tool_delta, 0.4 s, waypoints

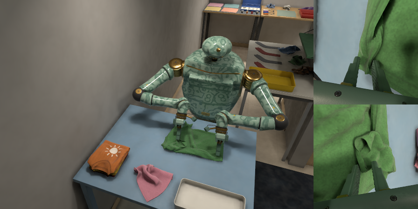R 119 1036 1034, -15 82 -55, -22 -57 -79, 24. L 340 1040 907, -14 83 -54, 21 56 80, 24. Base. Camera 1072, -1 60 80, 100 2 0

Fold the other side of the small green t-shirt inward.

R500468480553501500500 L499531479447500500500 B500500500
